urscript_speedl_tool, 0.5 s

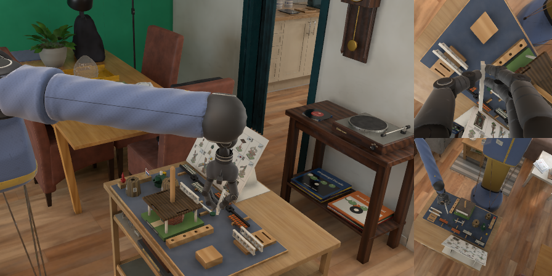R 78 943 1393, -4 100 2, -97 -5 23, 4, tips 0 -14 176, 15 12 178, -15 12 178. Base. Camera 1126, 2 44 90, 100 -4 0

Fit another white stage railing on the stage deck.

speedl(in_tool([0.026, 0.228, -0.029, -0.02, -0.11, 1.01]), a=5)
rq_move(255)
set_thumb([0.000, 0.000, 0.000])
set_index([0.000, 0.000, 0.000])
set_middle([0.000, 0.000, 0.000])
set_base([0.000, 0.000, 0.000])
